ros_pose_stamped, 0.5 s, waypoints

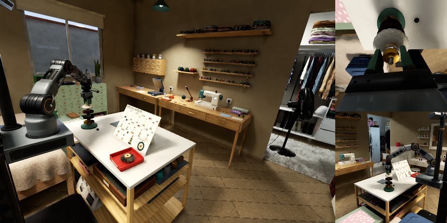R 455 393 1022, 0 0 -100, 18 -98 0, 42. Base. Camera -70 -1037 1428, 72 62 -31, 67 -74 8
pose: {position: {x: 0.4549, y: 0.3927, z: 1.0223}, orientation: {x: 0.996, y: 0.092, z: 0.002, w: 0.000}}
gripper: {position: 0.0423}
base: {forward: 0.0000, left: 0.0000, turn_left: 0.000}

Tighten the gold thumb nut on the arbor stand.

pose: {position: {x: 0.4551, y: 0.3928, z: 1.0230}, orientation: {x: 0.960, y: 0.280, z: 0.003, w: 0.000}}
